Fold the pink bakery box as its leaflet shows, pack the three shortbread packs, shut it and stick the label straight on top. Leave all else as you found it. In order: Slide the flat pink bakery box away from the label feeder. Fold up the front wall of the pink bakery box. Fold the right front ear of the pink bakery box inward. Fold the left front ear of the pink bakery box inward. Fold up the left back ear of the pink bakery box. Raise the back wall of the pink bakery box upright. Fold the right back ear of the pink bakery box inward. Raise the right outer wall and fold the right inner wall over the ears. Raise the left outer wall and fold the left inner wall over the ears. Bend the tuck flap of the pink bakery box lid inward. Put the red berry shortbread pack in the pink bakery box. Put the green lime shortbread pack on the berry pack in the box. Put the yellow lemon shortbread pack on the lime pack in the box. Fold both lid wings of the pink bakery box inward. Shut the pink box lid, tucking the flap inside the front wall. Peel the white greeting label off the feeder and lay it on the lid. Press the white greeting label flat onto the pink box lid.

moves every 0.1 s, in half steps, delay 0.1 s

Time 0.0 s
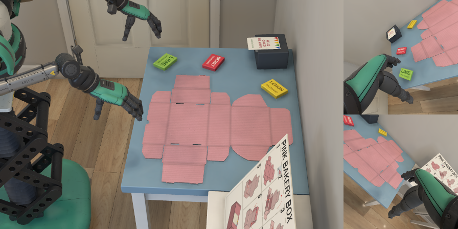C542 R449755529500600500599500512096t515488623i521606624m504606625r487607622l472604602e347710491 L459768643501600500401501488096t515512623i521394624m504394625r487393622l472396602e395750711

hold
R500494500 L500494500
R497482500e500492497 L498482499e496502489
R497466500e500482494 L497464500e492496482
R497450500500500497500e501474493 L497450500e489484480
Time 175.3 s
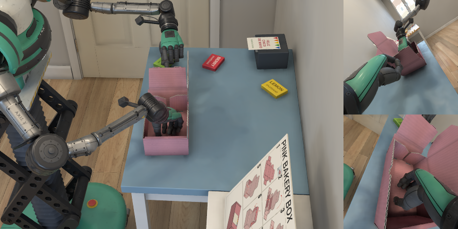C542 R477805559497600495539506592030t515524624i521568625m504570625r487570621l473572609e408748485 L482787619503587451492549587000t532418590i523393624m505460564r490463559l479462554e402754677

Rm500504502 Li503495498
Li499494498
Ri499518501 Li493496498
Rm500503502 Li493498499
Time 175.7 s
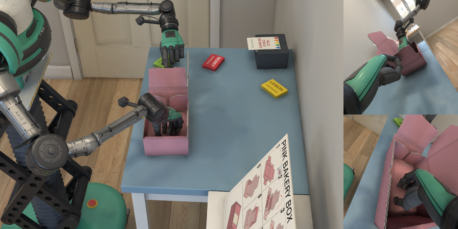C542 R477805559497600495539506592030t515524624i521568625m504570625r487570621l473572609e408748485 L483787619503587451493549587000t532418590i525389622m505460564r490463559l479462554e402754677

Lt500500499i495499499
Ri499517502 Lt500505507i497501500m500501504r500500501
Rm499503502 Lt497530528i500503501m500500523r500504510l501502503
Lt491562537i502504502m499474553r498490545l502502526
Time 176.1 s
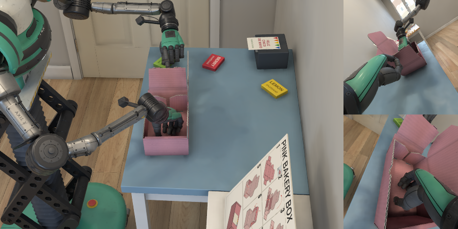C542 R477805559497600495539506592032t515524624i521571625m504570625r487570621l473572609e408748485 L483787619503587451493549587000t531421593i519389622m505461567r490463560l479463554e402754677

Rm499503502 Lt488576527i502504502m499441555r495453561l498480550
Ri500515502 Lt487563508i502503501m499443535r496430547l492442546
R498532493 Lt491540497m500463509r498440518l492432521
Lm500481500r502474501l497458500
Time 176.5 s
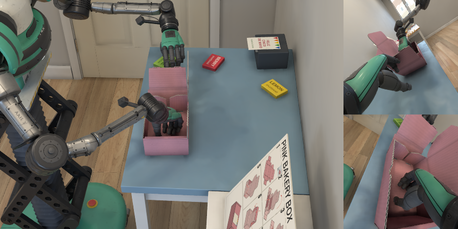C542 R477805559497600495539506592032t515524624i520570625m504570625r487570621l473572609e408748484 L483787619503587451493549587083t518499626i521395624m504407626r486411623l474428610e402754677

Ri500514502 Lm500489499r501490498l499483494
Ll500494497
Ri501514502 Li500499500m500496499
R498530493m499503502
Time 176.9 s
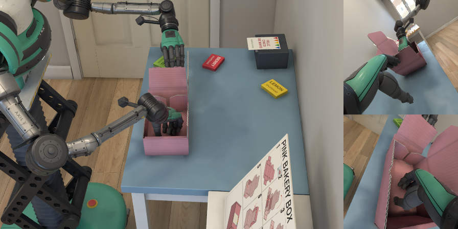C542 R477805559497600495539506592031t515524624i520570626m504570626r487570621l473572609e408748484 L483787619503587451493549587096t515512623i521395624m504395626r487394622l472398603e402754677

Ri501514502 Lm499498499
Ri501513502m500502501
Rm500502501
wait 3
Ri500512501 Lm500499500
Rm500502500 Lt500496501i500504501m500501500r500502500l500501500
L502498489502502501500t500489502i500509502m500506501r500506500l500503502
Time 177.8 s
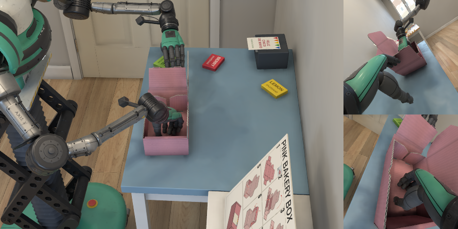C542 R477805559497600495539506592031t515524624i521570626m504570626r487570621l473572609e408748484 L483787619503587451493549587096t515512623i521394624m504393625r487393621l472396603e402754677

L501490472i500509501
L500484457504504501500i500506500m500505500r500506500
Ri500511501 L499480449506506502500t500495500i500504500m500504500r500506500l501502501
Rm500501500 L500480448506506502500i500505500m501504500r500506500l501503502
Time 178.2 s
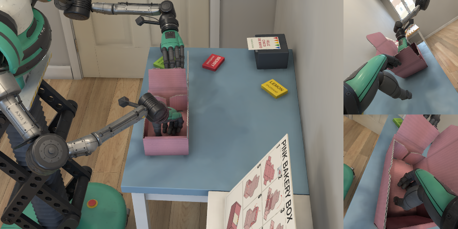C542 R477805559497600495539506592032t515524624i521570625m504570625r487570621l473572609e408748484 L482785614501588453494547588084t515501625i521404625m503401625r487401621l472399604e404754675

L500484448506506500500t500496500i500505500m501505500r500506500
R495530493 L500486448507506501500t500496500i500505500m500504500r500506500l500504502
Ri500510502m500501501 L500486445507506501500t500496500i500505500m500505500r500506500l500505502
L501490443508506499500t500496500i500505500m500505500r500506500l500505502
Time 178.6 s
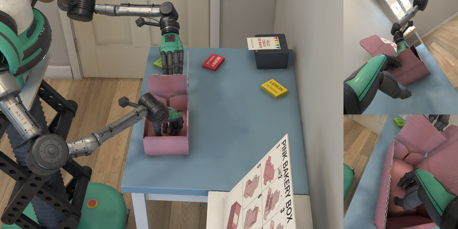C542 R477805559497600495539506592031t515524624i521570625m504570625r487570621l473572609e408748485 L481782603498590457497543590072t515496625i521410625m504407626r488409621l473404607e408754672

L503498444508504499500t500496500i500505500m500505500r500506500
L503504447508504499500t500496500i500505500m500505500r500505500l500505501
Ri499510503m500501501 L502508452507504501500t500496500i500505500m500505500r500505500l500507501
L502516454510504501500t500496500i500505500m500505500r500505500l500507501
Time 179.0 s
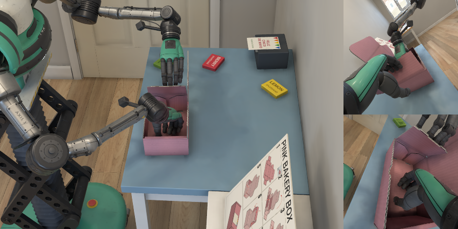C542 R477805559497600495539506592031t515524624i521570625m504570625r487570621l473572609e408748485 L481781593498593463501537593059t515492625i521419625m504416625r488416621l473411609e412755668

Rm500501501 L503526457510504501500t500496500i500505500m500505500r500505500l500505500
L503534466513502500500t500496500i500505500m500505500r500505500l500505500
Rm500499499 L502536476514502499500t500496500i500505500m500505500r500505500l500504500
Ri500511501 L502532486520502499500t500496500i500505500m500504501r500505500l500505500
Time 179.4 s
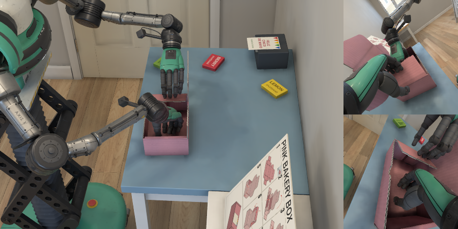C542 R477805559497600495539506592031t515524624i520569626m504570626r487570621l473572609e408748485 L481786586497595470502530595047t515487625i521426625m504424625r488422621l473419609e415755663

L501530493527500499500t499500500i500505500m500504501r500505500l500504500
Ri501511501 L502530494530500499500i500505500m500505500r500505500l500504500
L502530494533500499500i500505500m500506500r500504500l500504500
L501524496533502499500i500505500m500506500r500504500l500504500
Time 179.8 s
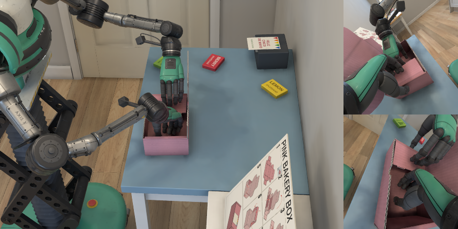C542 R477805559497600495539506592031t515524624i521570626m504569625r487570621l473572609e408748484 L481792585498599488503513599042t515487625i521432625m504428626r488428621l473424609e419754661

Ri500510501 L501522498534502500500i500502500m501500500r500504500l500504500
L502520501531502501500t501491499i500502499m500501499r500507500l500508500
L505518504524500500500m500500499
Ri500509502 L505516504517500499500t501491499i500503499m500503499r500505500l500507500
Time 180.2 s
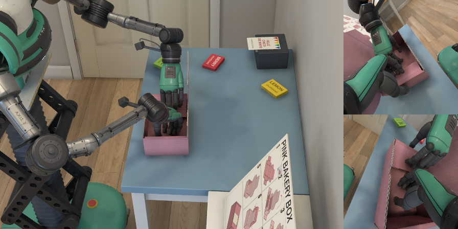C542 R477805559497600495539506592031t515524624i521570625m504569625r487570621l473572609e408748485 L481795585498599510504490599034t515483624i521435625m504431625r488434621l472431609e424752658

L503516503511500499500r500503500l500504500
L503516503t500496500i500503500r500503500l500503500
Ri500509502 L505514504500500500500t500495499i500503500m500502500l500502500
L506512505494500500500t500494499i500504500m500503500r500502500l500502500
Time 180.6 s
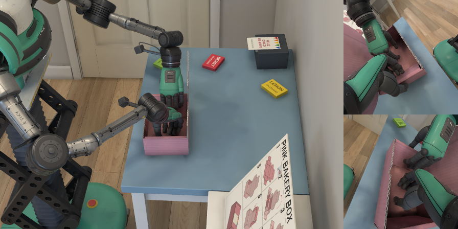C542 R477805559497600495539506592031t515524624i521570625m504569625r487570621l473572609e408748485 L481798586499599517504484599028t515478624i521438624m504434624r488439621l472437609e424751658

Ri500508502 L506510505489500501500t500493499i500504500m500503500r500502500l500502500
L505512507480500501500t500492499i500505499m500503500r500502500l500502500
L505512507475498502500t500491499i500505499m500503500r500503500l500502500
L505512510472498502500t500489498i500506499m500503500r500501500l500502500
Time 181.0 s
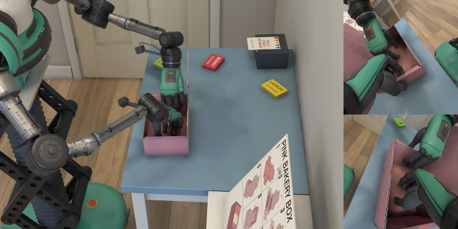C542 R477805559497600495539506592031t515524624i521570625m504569625r487570621l473572609e408748485 L481799587498600507504493600021t515475624i521441624m504437624r488441621l472439609e421753660

L504514511473498501500t500488497i500507498m500503499r500502499l500502500
L503514508480500501500t500487497i499509498m500504499r500503499l500503500
R497532492i501508502 L503514505t501487497i499511497
Lt501486497i499512496m500505499
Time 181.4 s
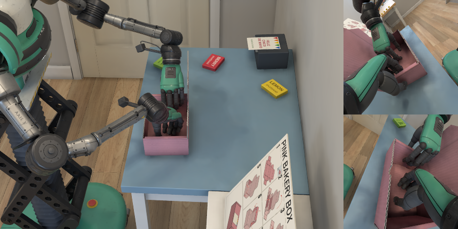C542 R477805559497600495539506592031t515524624i521570625m504569625r487570621l473572609e408748485 L481799587498600492503508600018t515473623i521440625m504439624r487440622l472442609e418754662

Ri501507502
Lt501484496i499513495r501504498
R495532493 Lt501482495
Ri500507502
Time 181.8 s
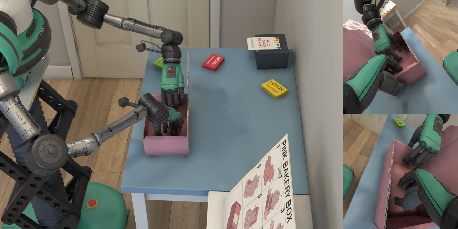C542 R477805559497600495539506592031t515524624i521570626m504569625r487570621l473572609e408748485 L481799587498600491504509600017t515473623i520442625m504440625r488441621l472443609e418754662

Lt502480495i500513496m500504498
L505514504499500502500t502480494i500514495m500505498
L505512507493500502500t502479494
L504510511486498501500t502478493i499516494
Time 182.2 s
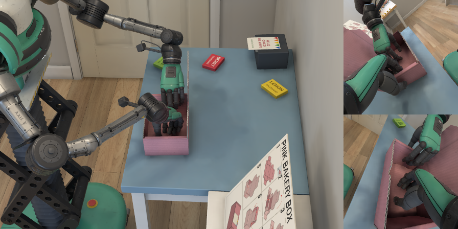C542 R477805559497600495539506592031t515524624i521569626m504569625r487570621l473572609e408748485 L481799588497599490504510599017t515472623i521441625m504440625r488441621l472443609e417755662

L505508515483498501500t502477492m501506497
L506506518480498501500i499518493m501507497l501502499e484502515
L506504518483498501500
L506502518486498501500t502477492i499520491m500509495r500506498
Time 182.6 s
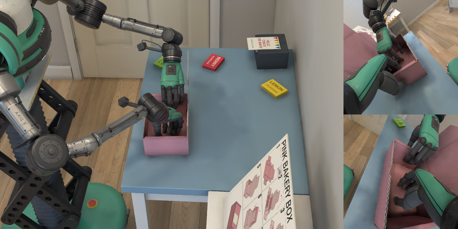C542 R477805559497600495539505592031t515524624i521570626m504569625r487570621l473572609e408748485 L481799588497597478504522597016t515470622i520440626m504439625r488439622l472441610e415755664

hold
Ri500507501 Lt503477492i500522490m501510495r501507497
Lt504474491i502524490m501512496r501507497
Lt504474491l502504499
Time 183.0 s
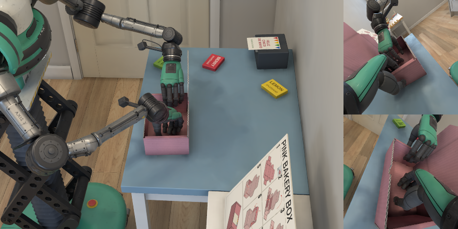C542 R477805559497600495539505592031t515524624i521571626m504569625r487570621l473572609e408748485 L480799590496597475504525597008t514466622i517444624m504443623r488443620l472442609e414756665

Ri500505501 Lt504474490i503522491
Lt504473489i501522490m500509497r500501500
Lt504473488i501523489l500502499
Lt504472488i499524489m501510496r500502500
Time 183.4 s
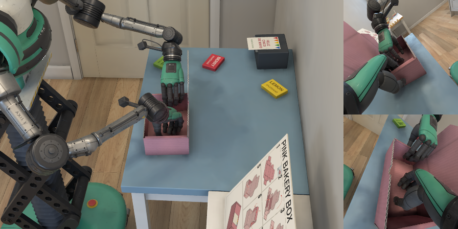C542 R477805559497600495539505592031t515524624i521570625m504569625r487570621l473572609e408748485 L481799590496597475503525597003t515465623i521447625m504446624r488444620l472443609e414755665

Ri500505501 Li498523489m501510495r500503499
Ri500504501
hold
L504506501504498498500
L503510500513498498500
Ri499503502 L504514498520500499500
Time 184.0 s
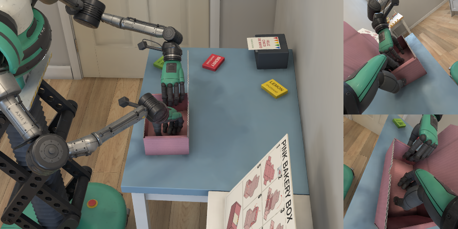C542 R477805559497600495539505592031t515524624i521571625m504569625r487570621l473572609e408748485 L481799590497597477503523597003t515465623i521447625m504446624r488445620l472443609e415755665

L504518498521500500500
Ri500503502 L503522500518500500500
R496534489 L502526501514500499500
L503528503510500501500t504469485i498520491m500508497r500501500
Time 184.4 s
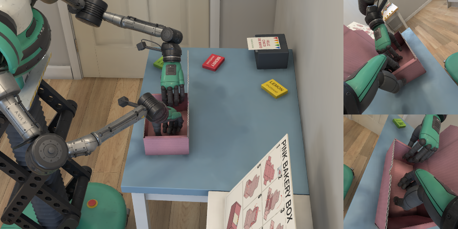C542 R477805559497600495539505592031t515524624i520570626m504569625r487570621l473572609e408748485 L481799590498599490503511599003t516465623i521447625m504446624r488445620l472444608e417754664

Ri501503501 L503530503509500502500
Ri501502501
hold
hold
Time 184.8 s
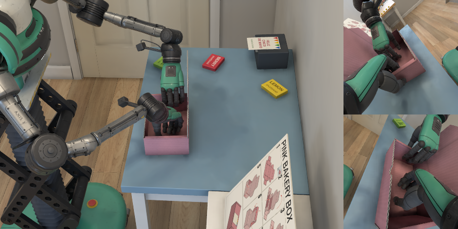C542 R477805559498600495539505592031t515524624i521570626m504569625r487570621l473572609e408748485 L481800590498600494503506600003t516464622i521446626m504446625r487445620l472444608e418753664

R495486488495500503500i500500501r500499500l500499500
R494436482497500503500t500505499i500496499m500499500
R497394473t501512498i500491498m500497500
R493384457502502501500t500501500i500499499m500499500 L500528503
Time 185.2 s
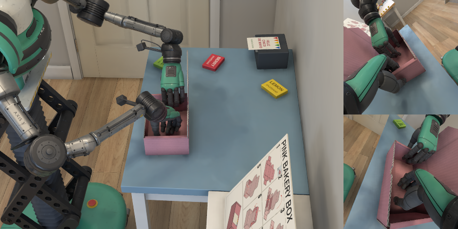C542 R476797557497600495539506592027t515526624i521568625m504569625r487569621l473571609e408744480 L481800590498600494504506600003t516464622i521446626m504446625r487445620l472444608e418753664

R496394428515520510500
R507408406531542519500
R514426395540556527500
R513442405542556525500
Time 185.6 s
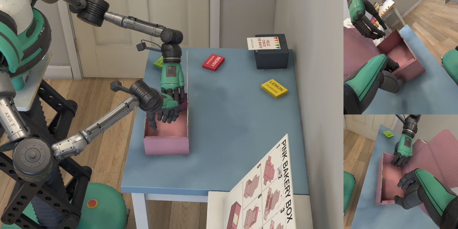C542 R475776543490599510555498583027t515526624i521568625m504568625r487569621l473571609e399737468 L481800590498600494504506600003t516464622i521446626m504446625r487445621l472444608e418753664

R510466440527538518500
R508488475512516508500
hold
hold
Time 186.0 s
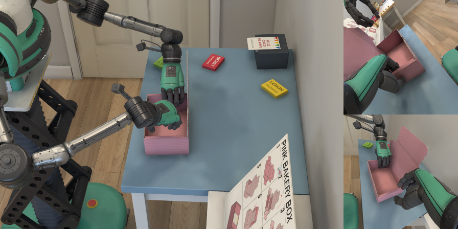C542 R476770533484595528572491569028t515526624i521569625m504568625r487569621l473571609e394735464 L481800590498600494504506600003t516464622i521446626m504446625r487445621l472444608e418753664

hold
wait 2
R507506501
hold
hold
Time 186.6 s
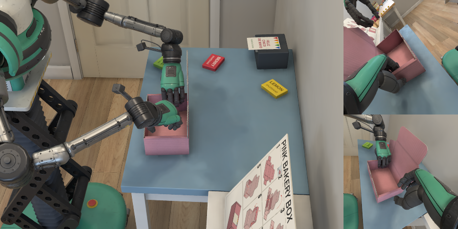C542 R476770533484595528572492569028t515526624i521569625m504568625r487569621l473571609e394735464 L481800590498600494504506600003t516464622i521446626m504446625r487445621l472444608e418753664

R506502500
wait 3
Rt500494502i500506502m500496497r500499500
Rt500483502i498519502m501483485r501487493l501494499
Rt500471501i496530500m502475465r502472472l505477488
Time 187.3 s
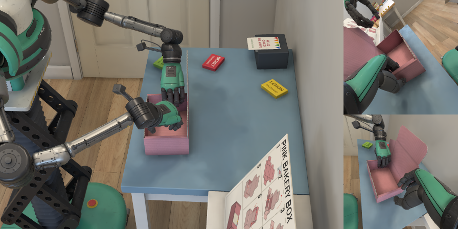C542 R477771533484595528572492569035t515519626i521576627m504561620r488565620l473569609e394735464 L481800590498600494504506600003t516464622i521446626m504446625r487445621l472444608e418753664

Rt500470498i495529497m502482457r502475457l506469469
Rt500478496i496518496m501493471r502487456l504477460
Rt500489497m500500485r501497476l501492468
Rm500501494r500500492l500499484
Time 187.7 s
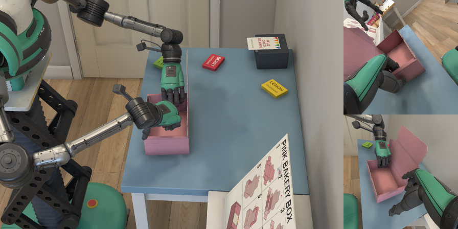C542 R477771533484595528572492569070t515489623i515605624m506543578r490540570l478538568e394735464 L481800590498600494504506600003t516464622i521446626m504446625r487445621l472444608e418753664

Rr500500498
Rr500501496l501500495
Rl500501497
Rr500500498l500501497
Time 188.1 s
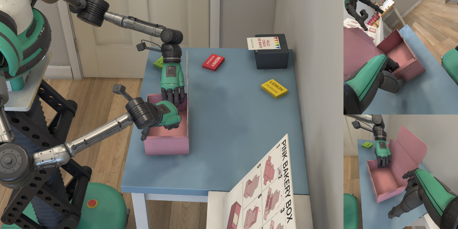C542 R477771533484595528572492569073t515487623i515605624m506544574r490540566l479539560e394735464 L481800590498600494504506600003t516464622i521446626m504446625r487445621l472444608e418753664

hold
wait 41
R516466490512520508500t500507502i500492502
R528428482525542517500t500513502i500486502
R538404477534556522500t500516501i500483501e489470480
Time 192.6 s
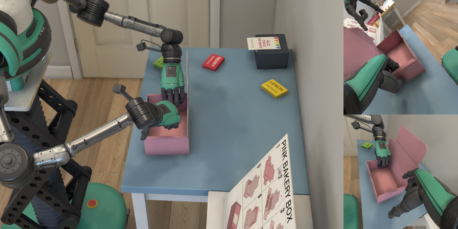C542 R478766532484593534578491562067t515491624i515601625m506544574r490540566l478539560e393733463 L481800590498600494504506600003t516464622i521446626m504446625r487445621l472444608e418753664

R541408480541558522500i500488500
R550422488552554519500t500509500i500489500
R556444496562548514500t500511500i500488500
R562462508567542511500t500513500i500488500
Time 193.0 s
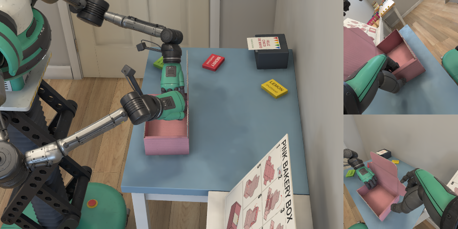C542 R486748530491574566596490525042t515506625i515583625m506544574r490540566l478539560e391732461 L481800590498600494504506600003t516464622i521446626m504446625r487445621l472444608e418753664

R561472515566536509500t500510500i500488500
R547486528549526505500t500509500i500488500
R532498536527514502500t500509500i500495500
R518514550511506499500t500510500i500495500
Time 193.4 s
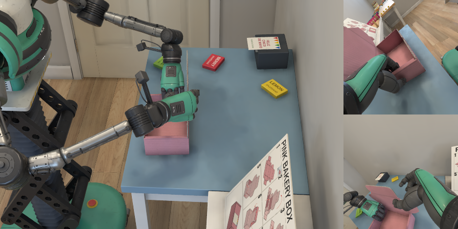C542 R496741535504544590600491500022t515520625i515568626m506544574r490540566l478539560e392739466 L481800590498600494504506600003t516464622i521446626m504446625r487445621l472444608e418753664

R513526559t501507499i501490498m500500499r500501499
R510532559t500501500i500498500m500499500r500501500
R508528549t500504499i500497499
R505518531t500501500i499504501m500500501
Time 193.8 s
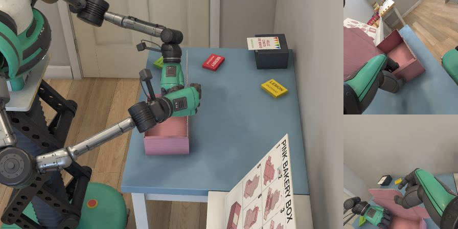C542 R498745546506541591600490498011t515527624i516563625m506543574r490541566l478539559e395743470 L481800590498600494504506600003t516464622i521446626m504446625r487445621l472444608e418753664

hold
hold
hold
Rt500502500i500497500
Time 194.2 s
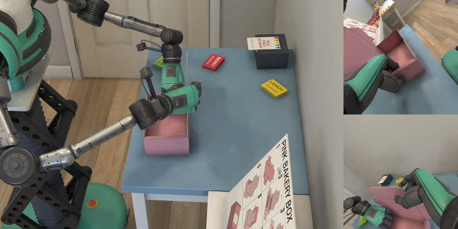C542 R498747549506541591600490498011t515528624i515565626m506544575r490541566l478539559e395743471 L481800590498600494504506600003t516464622i521446626m504446625r487445621l472444608e418753664

Rt500505500i501494500
hold
Rt500504500i501494500
Rt500504500i500494500
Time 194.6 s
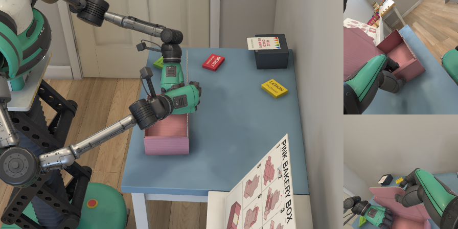C542 R498747549506541591600490498004t515533624i516559626m506544575r490541566l478539559e395743471 L481800590498600494504506600003t516464622i521446626m504446625r487445621l472444608e418753664

Ri500494500
Rt499504500i500494499
Rt500504500i501495499
R507504501501500498500t500504500
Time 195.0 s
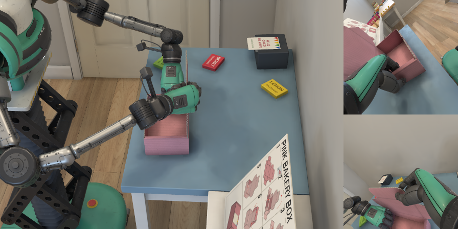C542 R498747548506541591600490498000t515537624i516553626m506544575r490541566l478539559e395743471 L481800590498600494504506600003t516464622i521446626m504446625r487445621l472444608e418753664

R511504502503498479500t501504498i501495498m500500499
R516506503504498456500t502514494i503484493m500500497r500500498l501500498
R517508502507498440500t503524489i505475487r500500497
R516508500508498433500t502527488i504474486m500500497l501500497
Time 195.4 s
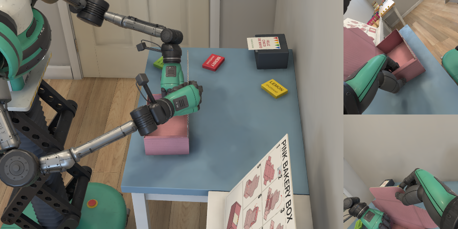C542 R500747549514535592594466498000t517538624i519551625m506544572r490541564l479539558e392752478 L481800590498600494504506600003t516464622i521446626m504446625r487445621l472444608e418753664

R511512499508496430500m500500497r500500497
R504518501508494430500t500525488m500500497r500500497l501500498
R495526503506492431500t499525489m500500497r500500497l500500498
R487538502505492433500t497524489i505472485m500500497r500500497l500500498
